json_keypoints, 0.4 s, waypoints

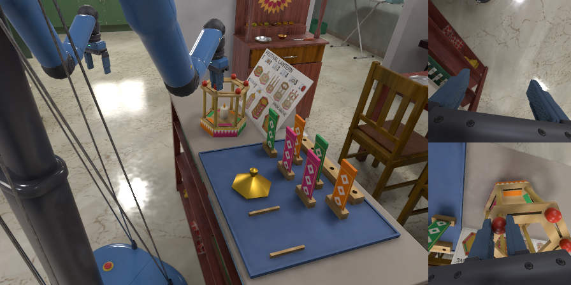R 600 -119 1043, 10 -4 -99, 34 94 0, 22. L 482 418 1041, 0 0 -100, 0 100 0, 94. Base. Camera -376 -631 1535, 72 38 -57, 49 -87 3
{"right": {"points": [588.3, -114.6, 1162.0, 592.8, -138.8, 1042.7, 607.3, -99.0, 1042.7]}, "left": {"points": [481.9, 417.9, 1161.0, 481.8, 474.9, 1041.0, 481.9, 360.9, 1041.0]}, "base": [0.0, 0.0, 0.000]}

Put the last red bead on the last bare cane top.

{"right": {"points": [589.5, -114.0, 1156.1, 594.8, -136.2, 1036.7, 607.9, -100.6, 1036.7]}, "left": {"points": [482.1, 418.0, 1160.9, 482.1, 475.0, 1040.9, 482.1, 361.0, 1040.9]}, "base": [-0.2, 0.1, 0.000]}
